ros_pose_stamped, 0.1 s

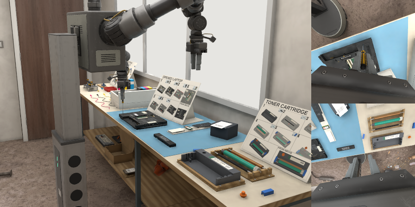R 449 -290 1242, 0 0 -100, -1 -100 0, 30. L 367 423 957, 0 0 -100, 57 82 0, 14. Base. Camera -498 -1609 1457, 47 85 -24, 88 -48 0
right_pose: {position: {x: 0.4492, y: -0.2903, z: 1.2417}, orientation: {x: 1.000, y: -0.003, z: 0.001, w: 0.001}}
right_gripper: {position: 0.0299}
left_pose: {position: {x: 0.3670, y: 0.4232, z: 0.9574}, orientation: {x: 0.298, y: 0.955, z: 0.002, w: 0.001}}
left_gripper: {position: 0.0136}
base: {forward: 0.0000, left: 0.0000, turn_left: 0.000}

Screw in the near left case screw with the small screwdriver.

right_pose: {position: {x: 0.4492, y: -0.2906, z: 1.2415}, orientation: {x: 1.000, y: -0.003, z: 0.001, w: 0.000}}
left_pose: {position: {x: 0.3671, y: 0.4233, z: 0.9562}, orientation: {x: 0.054, y: 0.999, z: 0.002, w: 0.000}}
left_gripper: {position: 0.0000}
